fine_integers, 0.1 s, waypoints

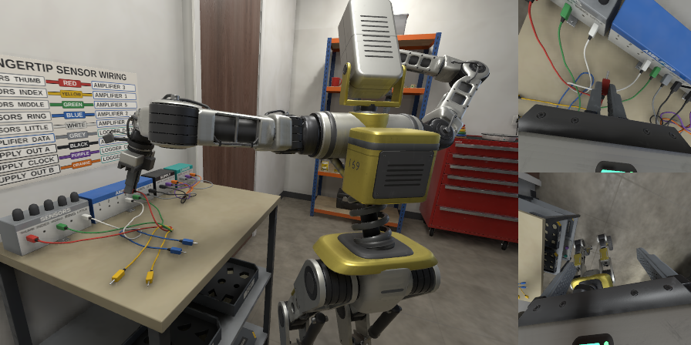R 290 -180 352, 0 0 -100, 0 -100 0, 110. L 193 648 123, 7 29 -95, 97 -26 0, 12. Base. Camera -596 425 388, 94 -20 -27, -20 -98 4
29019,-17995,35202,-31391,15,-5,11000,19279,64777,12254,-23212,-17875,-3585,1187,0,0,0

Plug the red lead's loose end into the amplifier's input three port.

29021,-18002,35174,-31391,20,10,11000,23715,64859,9751,-25086,-15425,-3965,0,0,2,3
